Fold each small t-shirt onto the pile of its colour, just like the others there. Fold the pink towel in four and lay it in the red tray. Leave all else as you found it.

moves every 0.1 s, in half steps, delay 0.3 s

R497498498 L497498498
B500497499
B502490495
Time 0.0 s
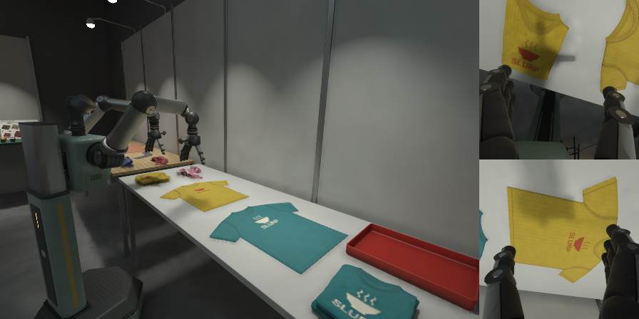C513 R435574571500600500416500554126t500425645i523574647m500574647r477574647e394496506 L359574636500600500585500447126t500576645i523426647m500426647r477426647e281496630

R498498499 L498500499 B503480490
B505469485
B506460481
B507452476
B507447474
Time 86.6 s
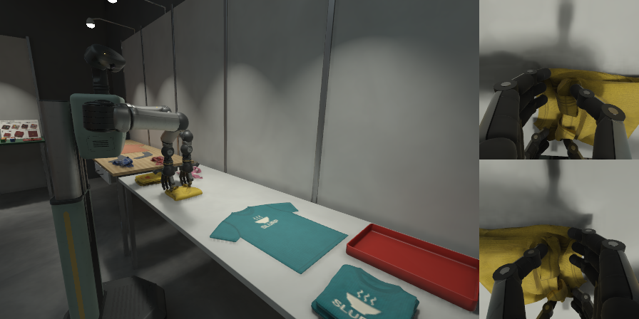C513 R390625594499600501433498575039t500471645i523524646m500528647r477525647e423519536 L414625616499600502567502425039t500529645i523476647m500472647r477473647e369510653

R498498499502500501500 L497498501502500501500t500501500
R495496504505500503500 L492496505505500503500t500499500
R488496511508500505500e510520487 L486496510507500507500t500498500
R482496517511500509500e513532482 L482496517511500509500t500497500
R477496521514500511500 L478494524513500510500t500496500
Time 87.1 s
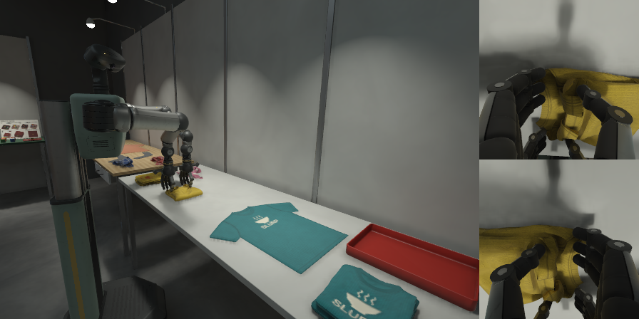C513 R390625595498600502433497575040t500470645i523528646m500528647r477527646e424519535 L414625616498600502567503425046t500535645i523472647m500472647r477472647e370509653

R475494525514500511500 L474494526514500511500t500495500
R475492525513500510500 L475492525513500513500
R481490519511500509500 L479490518510500511500
R486482510509500508500 L486482510507500507500
R492470505 L492470505
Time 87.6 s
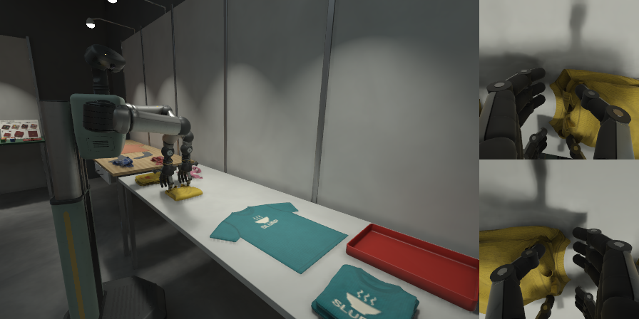C513 R384624601489598514435482573040t500470645i523528646m500528647r477527646e426524532 L408624623488598514565518427041t500531645i523472647m500472647r477472647e372508651

R498462499500500500500 L498462499
R501466494498500496500 L501466494498500496500
R506472487496500495500 L506472487494500494500
R513474480494500494500 L514474481494500494500
R521476473494500494500 L520476472493500496500
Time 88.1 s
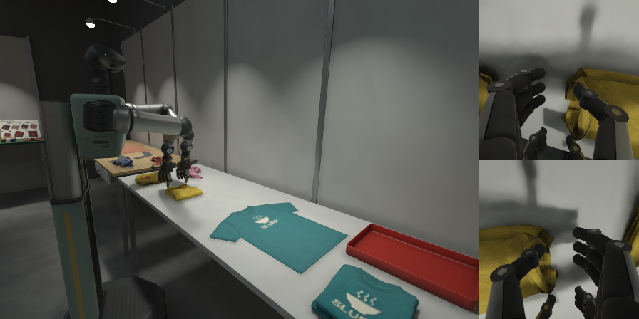C513 R382617603486598517435478573040t500470645i523528646m500528647r477527646e428522531 L406617625485598517565522427040t500530645i523472647m500472647r477472647e371504651

R525480468493500496500 L525478468493500496500
R526482467493500496500 L526482467494500494500
R523488467493500493500e507472493 L525488468494500494500
R524492470494500494500e508470495 L524492470496500495500
R521496473496500495500e510482492 L521496473496500495500
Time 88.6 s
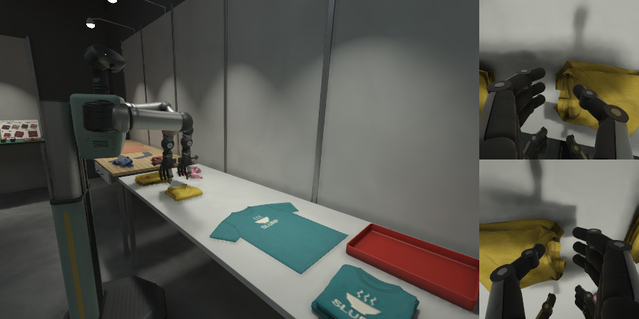C513 R387611597490599512434485574040t500470645i523528646m500528647r477527646e431516528 L411611619491599511566514426040t500530645i523472647m500472647r477472647e371501651

R522498472495500497500e509494489 L520498472495500497500e514500490
R522498472495500497500e510494487 L524498470495500497500
R524500470e515494483 L524500470498500496500
R522502469498500496500 L521502471498500496500
R522504469496500495500 L522502469495500497500
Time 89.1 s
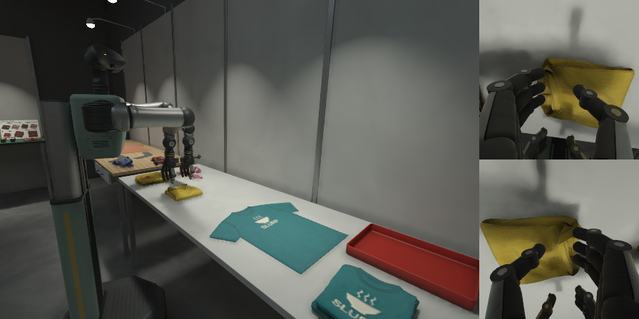C513 R394610590495600507434492574040t500470645i523528646m500528647r477527646e434511526 L418610611495600506566508426040t500530645i523472647m500472647r477472647e375501648

R522502472495500497500 L522502472495500497500
R522502472495500497500 L522502472496500495500
R522502472496500495500 L522502472
R522502472 L522502472498500496500
R522504472497500498500 L521504471497500498500
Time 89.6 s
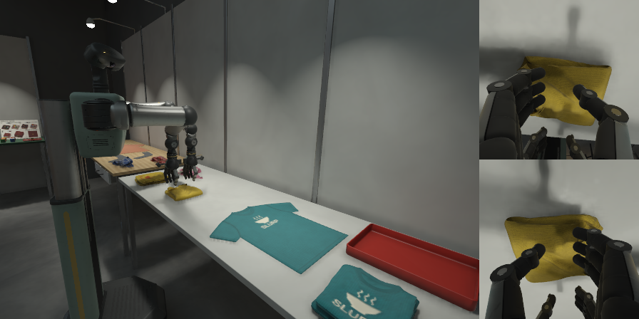C513 R401611582498600503433496575040t500470645i523528646m500528647r477527646e437510521 L424611604498600502566503425040t500530645i523472647m500472647r477472647e380502645

R522508472 L520506472
R519510474 L521510473
R519514474 L520514475
R519516474 L519516474
R518518476 L518516476
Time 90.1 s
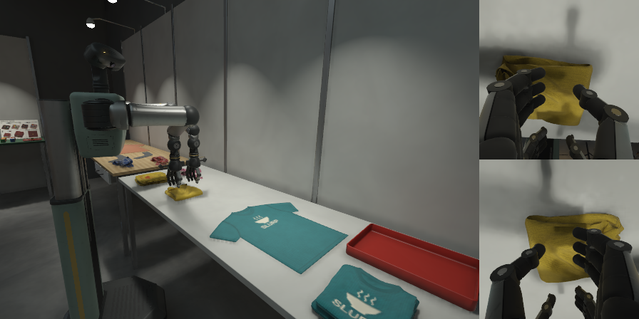C513 R408613574500600500433500575040t500470645i523528646m500528647r477527646e441511516 L431613596499600500567501425040t500530645i523472647m500472647r477472647e385505640

R514514481 L513514480
R508510486 L508510486
hold
L499498497499500497500
hold
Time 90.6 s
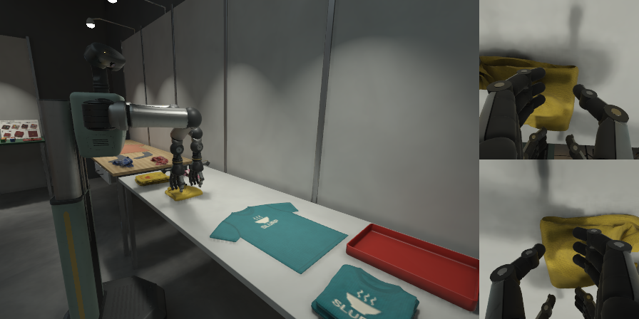C513 R412617569500600500433500575040t500470645i523528646m500528647r477527646e443513511 L436617591499600500567501425040t500530645i523472647m500472647r477472647e390508634

L498498499
R500498496t500503500i500498500m500497500r500498500 L499500497502500501500t500497500i500504500m500503500r500503500
R501502491503500502500t500502500i500499500m500499500r500499500 L501502494503500502500t500499500i500502500m500501500r500501500
R501506487505500503500t500506499i500498500m500497500r500498500 L506506490504500505500t500495499i500503499m500503499r500503499
R502510482507500504500t500503500 L510510485506500506500t500498500i500503500m500502500r500502500
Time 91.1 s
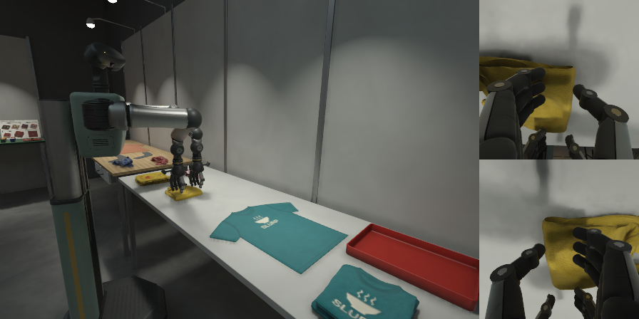C513 R412618569500600500433500575040t500470645i523528646m500528647r477527646e443513511 L436618591500600500567500425040t500530645i523472647m500472647r477472647e390508634

R500512481506500506500t500503499 L511512486507500504500i500502500m500501500r500501500
R500514481506500506500t500507498i500496499m500496499r500496499 L508514486507500504500t500494499i500504500m500503500r500503500
R501516484507500504500t500500501i500498500m500498500r500498500 L507516488506500506500t500499500i500501500m500501500r500501500
R502516489507500504500t500502500i500499500r500499500 L504516490504500505500t500497500i500502500m500501500r500502500
R501518494t500497501i500500501r500500501 L501516494503500502500t500501500i500499500r500500501
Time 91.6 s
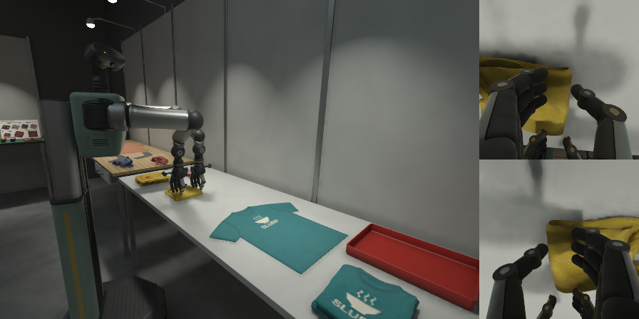C513 R413621565496600505434493574031t500476644i523525646m500524647r477525646e447516503 L439621588496600505566507426033t500525645i523477647m500475646r477475646e396510627

R502520497 L499518497r500500501
R501518498 L499518497r500499500
R499514497 L500514500r500500499
R498510499 L498510499
hold
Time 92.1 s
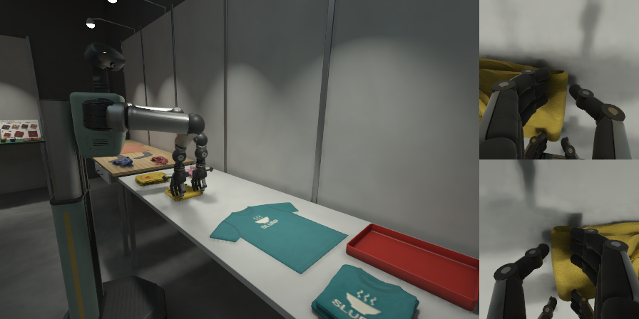C513 R413626564494599508434490574030t500476645i523524647m500523647r477524647e448520500 L440626587493599508566510426031t500524644i523477647m500476646r477476647e399514622

L498500499
hold
Lr500500501
Lm500501501
L498500499
R498502499 L498502499r500501500
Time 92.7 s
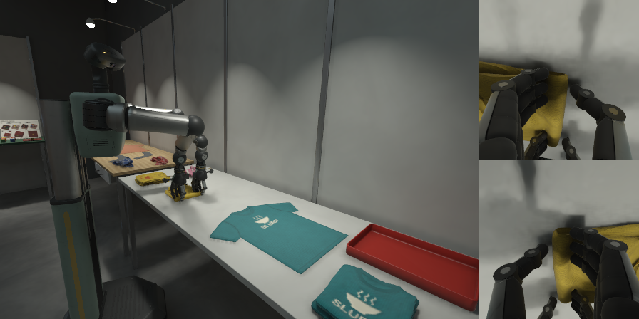C513 R413627564494599508434490574031t500475645i523524647m500523647r477524647e448521500 L440628587493599508566510426031t500525644i523477647m500476647r477476647e399515622

R498504499 L498504499
R497504498 L498504499
R498502499 L497504498
R498504499 L497504498
hold
R498502499m500501500 L497502501m500500499
hold
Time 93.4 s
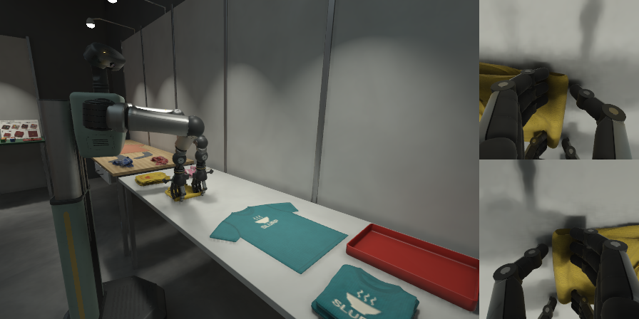C513 R413628564494599508434490574031t500475645i523524647m500523647r477523647e448521500 L440628587493599508566510426030t500525644i523477647m500477647r477477647e399515621

R498502499 L498504499500500500500
hold
R498504499 Lr500499500
L498502499m500499501
hold
Rr500501500 L498504499
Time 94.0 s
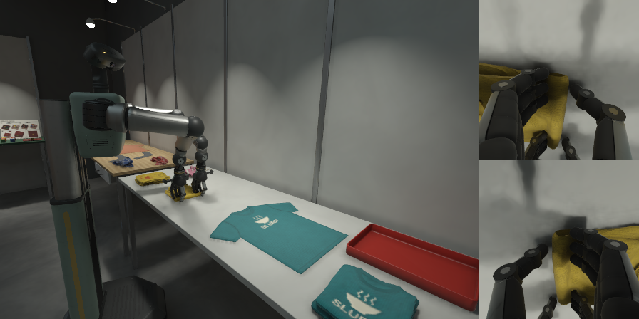C513 R413629564494599508434490574031t500475645i523524647m500523646r477523647e448522500 L440629587493599508566511426030t500525644i523477647m500477646r477477647e399516621

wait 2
Rm500502501
Lr500499501
hold
Lm500499501
hold
Rm500502501r500501501
Rt500502500i500498500m500500501r500500501 Lt500499501i500502500m500501501r500501501
Rt500505500i500494500m500496501r500496501 Lt500496500i500505500m500505500r500505500
Rt500505500m500495500r500495500 Li500505500
Rt500505500i500494500m500495500r500494500 Lt500495500i500505500m500505500r500505500
Rt500505500i500494500m500495500r500494500 Lt500496500i500505500m500505500r500505500
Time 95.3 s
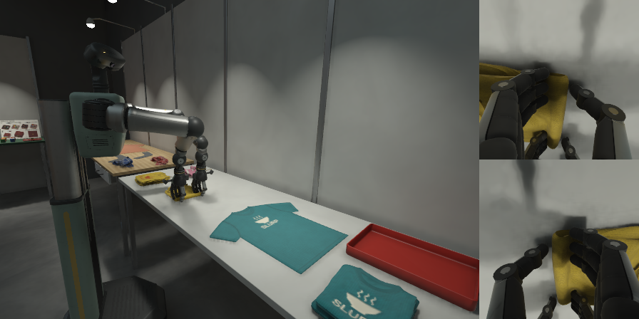C513 R413629564494599509434489574028t500477645i523522647m500522647r477522647e448522500 L440629587493599508566511426029t500524645i523479647m500478647r477478647e399516621

Rt500505500i500494500m500495500r500494500 Lt500496500i500505500m500505500r500505500
R502504497t500505500i500494500m500495500r500494500 L499502497t500495500i500505500m500505500r500505500
Rt500505500i500494500m500495500r500494500 Li500505500m500505500r500505500
Rt500505500i500494500m500494500r500494500 L499504497t500495500i500505500m500506500r500505500
Rt500506499i500493499r500493499 Lt500495500i500505500r500506500
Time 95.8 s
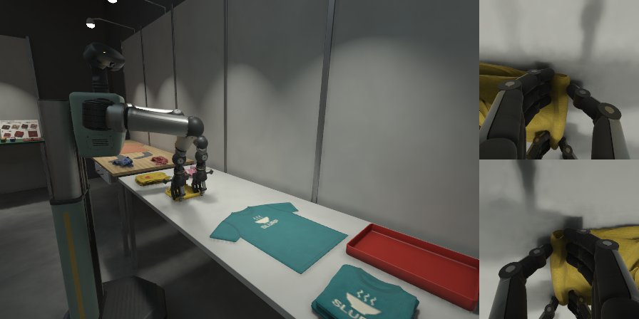C513 R413629564494599509434489574015t500484645i523513647m500516647r477516647e448522500 L439629587492599508566511426018t500518645i523487647m500482647r477483647e399516621

Rt500506499i500493499m500494499r500492499 Lt500494500i500506500m500501500r500506500
Rt500506500i500494499m500493499r500492499 Lt500494500i500506500m500501499r500506500
Rt500501500i500494500r500498499 L499504497t500493499i500506500r500507499
R500504496t500502499i500498499m500498499r500496498 Lt500498499i500506500r500502499
Rt500508497i500496498m500495498r500493498 Lt500495498i500502499m500504499r500505498
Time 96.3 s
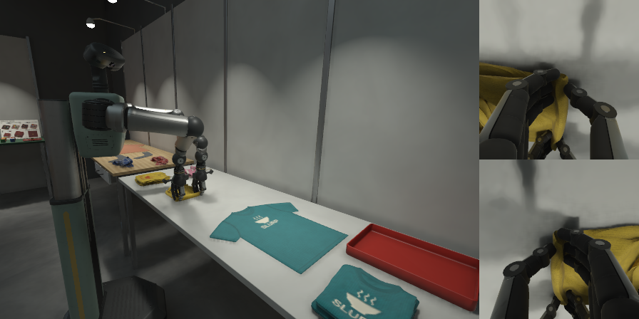C513 R413629564494599509434489574008t500488645i523506647m500513647r477512648e448522500 L439629587493599508566511426014t500515646i523494647m500483647r477486648e399516621

Rt500513495i500494497m500492497r500491497 L498504499t500491496i500503498m500507498r500507497
Rt500515494i500493497m500490497r500490497 Lt500486494i500504497m500509497r500510497
Rt500514494 Lt500487494i500504497m500509497r500509497
L499502497i500503498m500507498
R500504496 L499502497t500492496
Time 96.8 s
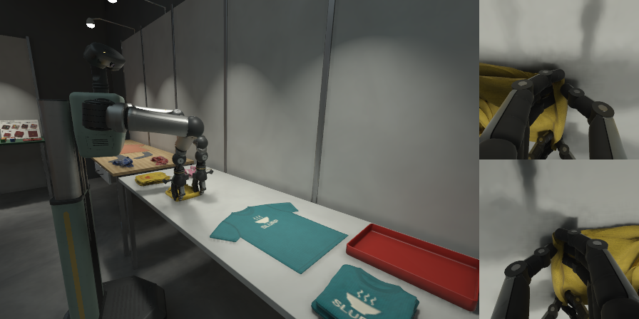C513 R413629564494599509434489574006t500489645i523502646m500513647r477509647e448522500 L440629587493599508566511426006t500509644i523499645m500485646r477490646e399516621

L499504497
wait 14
R499496497497502501500 L498496499499500497500
R499486497496502500500 L498486499498500496500
R498474499493500496500 L497474501494500494500
R497464498492500495500 L493464503493498493500
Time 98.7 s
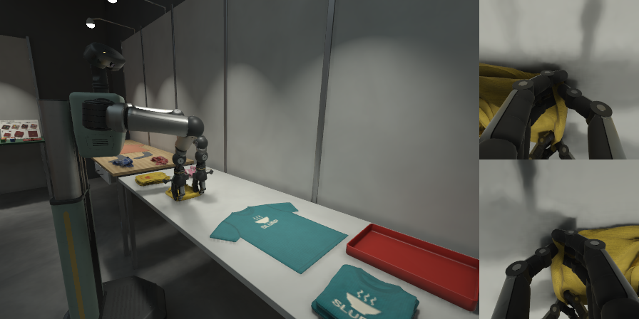C513 R413628564494599508434490574005t500490645i523499645m500513648r477507647e448521500 L439628587493599508566510426004t500506643i523502644m500485646r477491646e399515622

R494460501493500496500i500498499m500489496 L491458506494498494500
R493460503495500497500 L492458505
R492462505497500498500 L491462506497500498500
R491462506498502496500 L492462509497500498500
R486462510498502496500 L489462510497500498500
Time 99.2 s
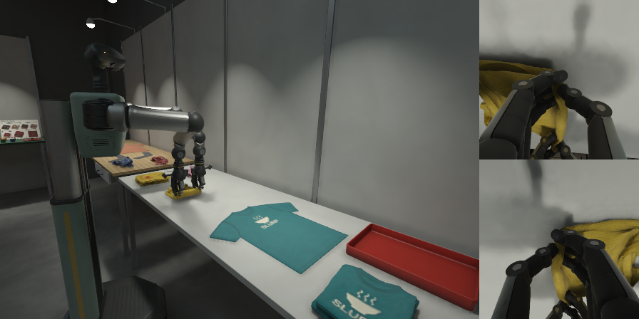C513 R413620564497600503434496575005t500491645i523498644m500513648r477507647e447515504 L438620588498600503567504426003t500506643i523502644m500485646r477493646e394510629

R486464510495500497500 L488462511498500496500
R488470511e491472522 L488472511
R490480508498500499500e491470518 L491480506498500499500
R494490501 L494488501
hold
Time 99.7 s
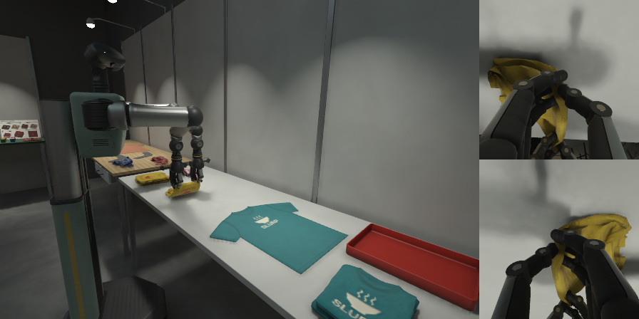C513 R410610567499600500434500575005t500491645i523498644m500513648r477506647e444509509 L436610591500600501567500426003t500506643i523502644m500485646r477493646e389504636

R499498497
hold
hold
hold
hold
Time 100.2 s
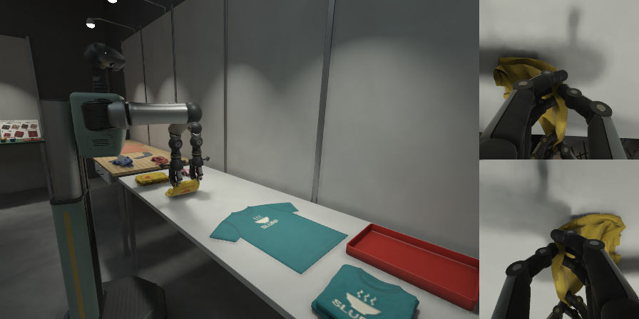C513 R410609568499600500434500575005t500491645i523498644m500513648r477506647e444507510 L435609591500600500567500426003t500506643i523502644m500485646r477493646e388504637

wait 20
R492488505e494478510 L495488504
R484474514501498498500e487460520 L489474510
R476460523e481458526 L482458517500498500500
R472452525500498500500 L478450519
R472446525500496500500e478460524 L476448523500498500500
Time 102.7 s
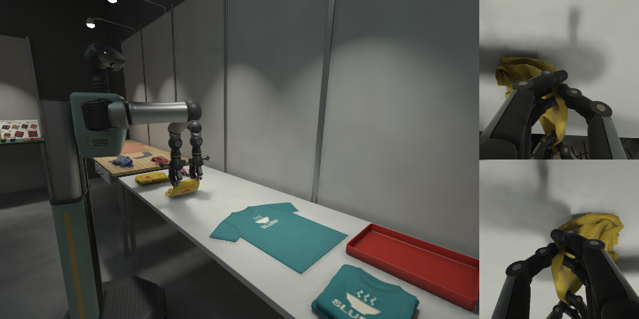C513 R408605570500600500433500574005t500491645i523498644m500513648r477506646e442502513 L434605593500600500567500426003t500506643i523502644m500485646r477493646e387502638

R477444521e475444522 L476446523
R483448515500498500500e479448515 L477448521502498501500e474450512
R488446511500496500500 L476446523502496501500e474446507
R492446505500488500500 L475446525502486501500e467460515
R497446501500478500500 L472446525500478500500e462462516
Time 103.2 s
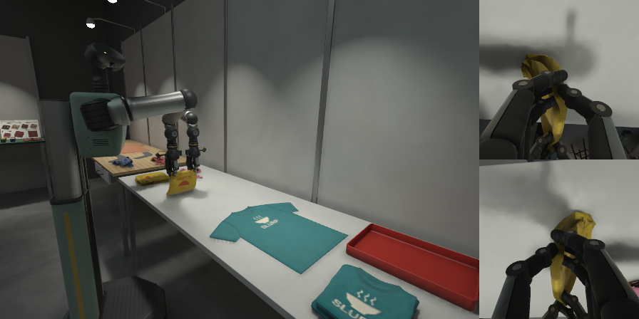C513 R402593576500600500432500573005t500491645i523498644m500513648r477506646e437490518 L429593599500600500568500427003t500506643i523502644m500485646r477493646e379492644

R500444500500472500500 L469444528500472500500e458456514
R501444503500470500500 L469444528500470500500e455460515
R502448501500470500500 L471448524500470500500
R503454502500470500500 L476454520499470502500e466474509
R506464501499470497500 L482464514500470500500e473470502
